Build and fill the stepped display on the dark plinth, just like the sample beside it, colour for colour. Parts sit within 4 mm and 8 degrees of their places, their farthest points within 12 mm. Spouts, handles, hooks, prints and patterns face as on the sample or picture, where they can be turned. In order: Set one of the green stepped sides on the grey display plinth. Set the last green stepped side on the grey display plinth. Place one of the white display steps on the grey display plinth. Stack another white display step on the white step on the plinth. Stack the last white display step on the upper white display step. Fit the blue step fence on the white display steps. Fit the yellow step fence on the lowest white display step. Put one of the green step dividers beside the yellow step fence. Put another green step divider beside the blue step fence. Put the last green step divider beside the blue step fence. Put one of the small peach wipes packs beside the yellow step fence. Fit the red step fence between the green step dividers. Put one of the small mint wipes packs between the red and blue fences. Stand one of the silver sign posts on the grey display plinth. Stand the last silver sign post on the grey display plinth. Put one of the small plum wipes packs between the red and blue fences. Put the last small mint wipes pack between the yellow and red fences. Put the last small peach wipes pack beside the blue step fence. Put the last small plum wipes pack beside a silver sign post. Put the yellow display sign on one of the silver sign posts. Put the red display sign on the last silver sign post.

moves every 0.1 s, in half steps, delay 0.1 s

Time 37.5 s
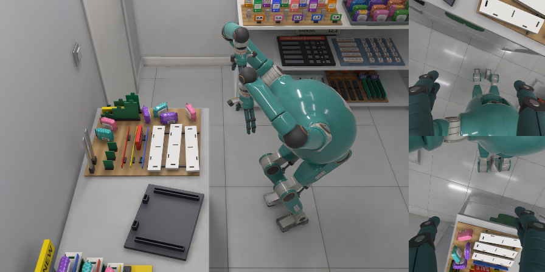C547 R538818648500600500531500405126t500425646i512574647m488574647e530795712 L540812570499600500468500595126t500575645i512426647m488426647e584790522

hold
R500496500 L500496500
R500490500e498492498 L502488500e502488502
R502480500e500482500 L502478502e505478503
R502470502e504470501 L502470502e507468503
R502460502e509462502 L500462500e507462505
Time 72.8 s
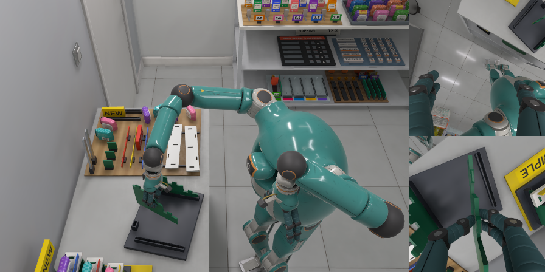C547 R448839476494599487452486413000t500491644i512508646m488508646e475769554 L552756411499600500460500592126t500575645i512426647m488426647e615734394

R506554427500466500500
R505550450500478502500
R502536473500488502500
R500522492
R500510500
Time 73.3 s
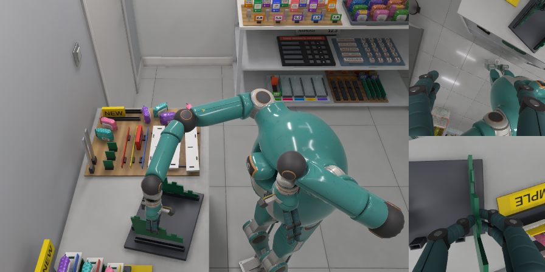C547 R450854459498599487477487404000t500491644i512508646m488508646e478782535 L552756411499600500460500592126t500575645i512426647m488426647e615734394

hold
hold
hold
R500502498497500503500
R499504496495500503500
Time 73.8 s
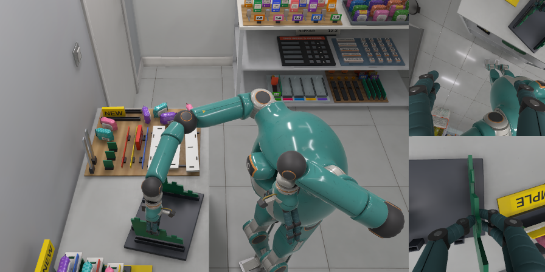C547 R450855459497599486477486404000t500491644i512508646m488508646e478782535 L552756411499600500460500592126t500575645i512426647m488426647e615734394

R499508496
R499510496496500501500
R500512498
R498512500
R500512500
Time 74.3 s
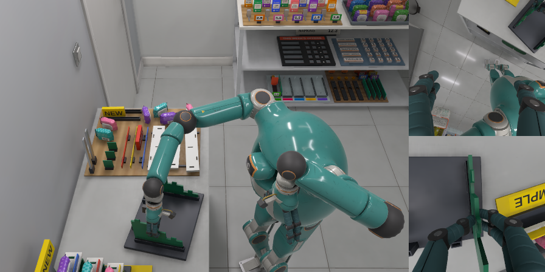C547 R449858458496598483478482404000t500491644i512508646m488508646e478784536 L552756411499600500460500592126t500575645i512426647m488426647e615734394

R500514500
R500516500
R500518500
R498522502t500525485m500476486
R497528503
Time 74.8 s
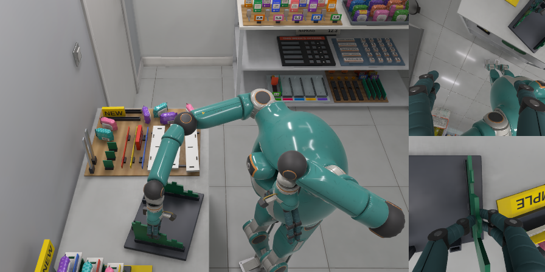C547 R450861457496598482478482404000t500491644i512508646m488508646e478786536 L552756411499600500460500592126t500575645i512426647m488426647e615734394

R496528501
R497526503
R497522503
R498522502502500502500
hold
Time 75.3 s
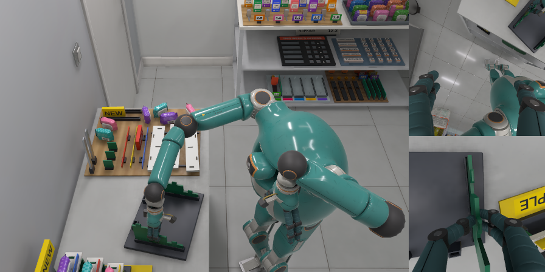C547 R450865457495598482478482404000t500491644i512508646m488508646e478789535 L552756411499600500460500592126t500575645i512426647m488426647e615734394

Rt500527484i500478489m500477488
R498512502
R499502504e498492500
R498500502
R498500500500500500500
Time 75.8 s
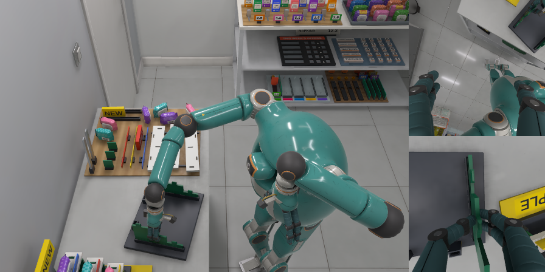C547 R450865458495599483478483404000t500491644i512508646m488508646e478788535 L552756411499600500460500592126t500575645i512426647m488426647e615734394

hold
hold
R498502502t500521488i500483491m500482491
Rt500508497i500494498m500494498
Rt500499500i500501500m500501500
R498502500t500498500i500502500m500502500
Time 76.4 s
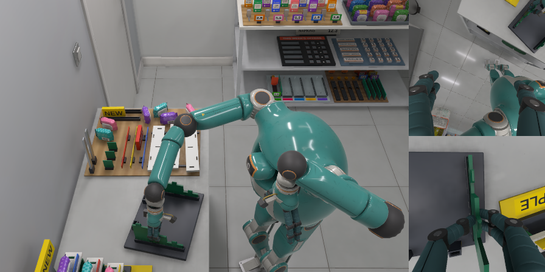C547 R450864458495598483478482404002t500490644i512509646m488509647e478787535 L552755411499600500460500592126t500575645i512426647m488426647e615734394

Rt500497500i500503500m500503500
hold
hold
Ri500502500m500502500
R502498500t500499500
R502490500t500498501i500502500m500502500
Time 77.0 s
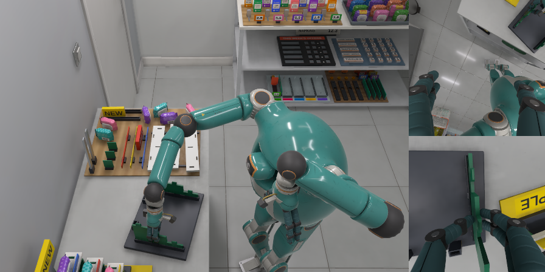C547 R449865458495598483478483404009t500487645i512513646m488513647e478787535 L552756411499600500460500592126t500575645i512426647m488426647e615734394

R500478500
R500458500
R501440504500498500500t500495500i500504500m500504500
R504432520500492500500t500487500i500512500m500512500
R510434537502484500500t500480500i500520500m500520500e491454543
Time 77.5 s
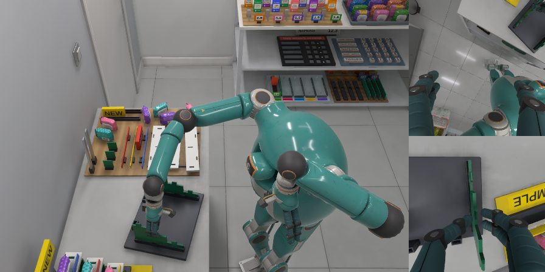C547 R450854459495598483479482404016t500483645i512516646m488516647e478783537 L552756411499600500460500592126t500575645i512426647m488426647e615734394

R515448566504474499500t500475500i500525500m500525500e487456569
R521462592503462497500t500482500e485466596
R525478611503454497500
R527488619504450499500
R529494623504450499500
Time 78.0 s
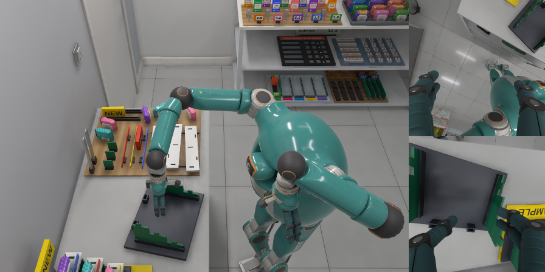C547 R455842482501599485511485402068t500457646i512542646m488542647e474772558 L552756411499600500460500592126t500575645i512426647m488426647e615734394

R529494623506450499500e514488610
R528496623506448499500e522486606
R528500623504448501500e529492604
R529514621504450501500e532500599
R526520617504452501500e539500594
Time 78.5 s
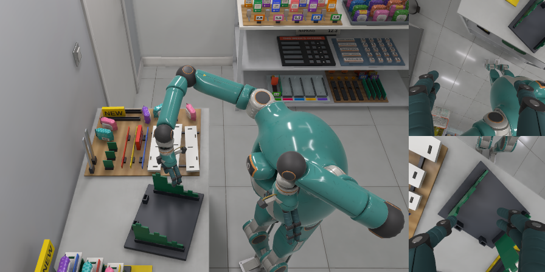C547 R463841516506599490556488418070t500456646i512543646m488543647e479770589 L552756411499600500460500592126t500575645i512426647m488426647e615734394

R528538615506452501500e542506585
R525542613504452501500e549504581
R525550613504454501500
R525552613502454502500
R525552611502454502500
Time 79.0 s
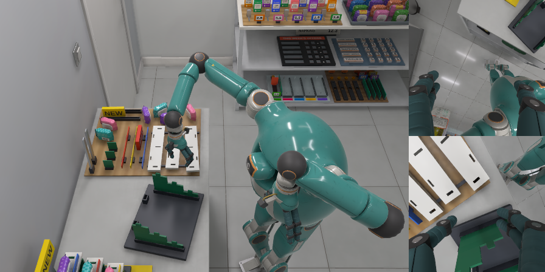C547 R471852547507600496587492451070t500456646i512543646m488543647e492771614 L552756411499600500460500592126t500575645i512426647m488426647e615734394

R523550612503454503500
R521550612503452503500
R523552612503454503500
R524550597503460503500
R524546579502466502500
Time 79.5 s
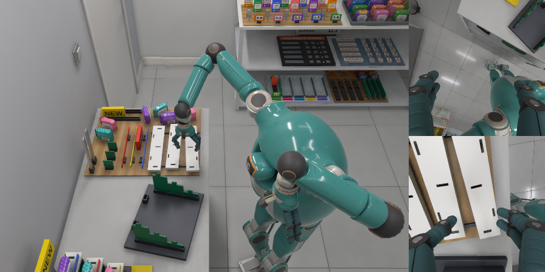C547 R478866578505600500600495492070t500456646i512543646m488543647e510770630 L552756411499600500460500592126t500575645i512426647m488426647e615734394

R517538549500478502500
R508526527500490502500
R502514510502496500500
R500504502
R500500500500500500500
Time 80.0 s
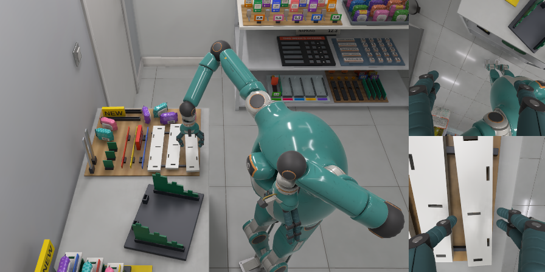C547 R481873588504600502600496506070t500456646i512543646m488543647e515769633 L552756411499600500460500592126t500575645i512426647m488426647e615734394

hold
R502500498
R502504498
R501508496498500500500
R501514496
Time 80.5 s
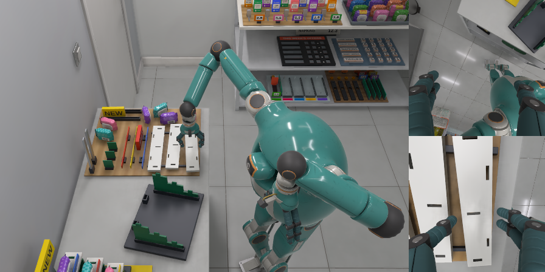C547 R481874588504600501600496506070t500456646i512543646m488543647e515769633 L552756411499600500460500592126t500575645i512426647m488426647e615734394

R501520496498502500500
R502522498
R500524500
R500520502
R500512500t500504500i500496500m500496500
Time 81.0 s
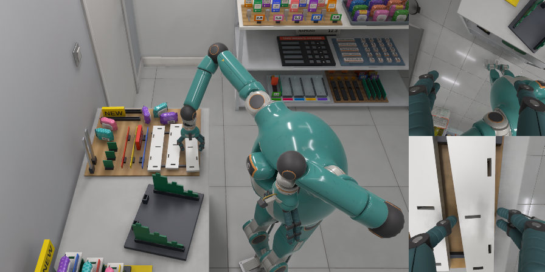C547 R481880587504600500600496505070t500456646i512543646m488543647e512771632 L552756411499600500460500592126t500575645i512426647m488426647e615734394

Rt500505500i500495500m500495500
R500502500t500505500i500495500m500495500
Rt500505500i500495500m500495500
Rt500505500i500495500m500495500
Rt500500499i500495500m500499500
Rt500512498i500492499m500491499
